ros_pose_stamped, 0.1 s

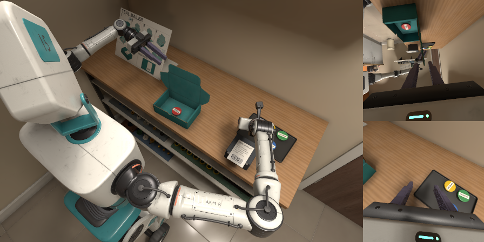R 604 -352 891, 57 26 -78, 39 -92 -3, 71. L 581 145 1051, 3 -94 -35, 100 5 -4, 34. Base. Camera -5 -419 1701, 44 34 -83, 59 -81 -2
right_pose: {position: {x: 0.6035, y: -0.3523, z: 0.8911}, orientation: {x: -0.924, y: -0.184, z: -0.325, w: 0.078}}
right_gripper: {position: 0.0715}
left_pose: {position: {x: 0.5808, y: 0.1446, z: 1.0506}, orientation: {x: 0.560, y: 0.602, z: -0.404, w: 0.401}}
left_gripper: {position: 0.0340}
base: {forward: 0.0000, left: 0.0000, turn_left: 0.000}

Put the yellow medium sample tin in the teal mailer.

right_pose: {position: {x: 0.6292, y: -0.4002, z: 0.8848}, orientation: {x: -0.911, y: -0.209, z: -0.345, w: 0.086}}
left_pose: {position: {x: 0.5808, y: 0.1447, z: 1.0506}, orientation: {x: 0.560, y: 0.602, z: -0.404, w: 0.400}}
